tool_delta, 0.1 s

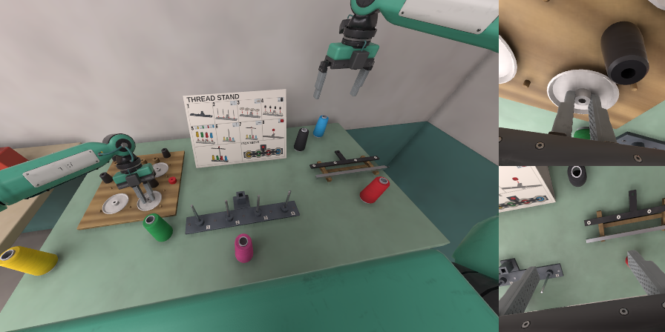R 261 222 501, 0 100 0, 99 0 16, 110. L -372 533 322, 19 90 -39, 91 -1 42, 18. Base. Camera 1324, 0 74 67, 100 0 0

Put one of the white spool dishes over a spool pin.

R500500500500500500500 L491503483500500500482
